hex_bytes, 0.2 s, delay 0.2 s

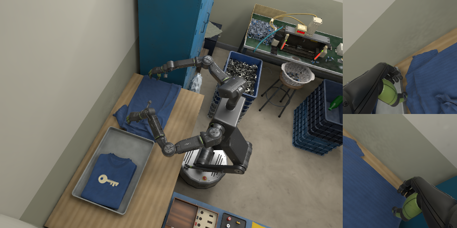R -7 1560 1349, -13 99 3, -98 -13 18, 40, tips 15 19 124, 21 74 125, 4 75 125, -13 75 122, -27 77 110. L -144 1553 907, -9 100 2, 98 9 -17, 36, tips 15 -21 124, 21 -72 125, 4 -72 125, -13 -73 122, -28 -74 109. Base. Camera 2490, 8 84 53, 100 -9 0

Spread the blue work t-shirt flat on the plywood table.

8027F87F880080080093F8008008008008008008008008008008008008008008007FE8087F98008008009FE80080080080080080080080080080080080080080080086A82D7E1
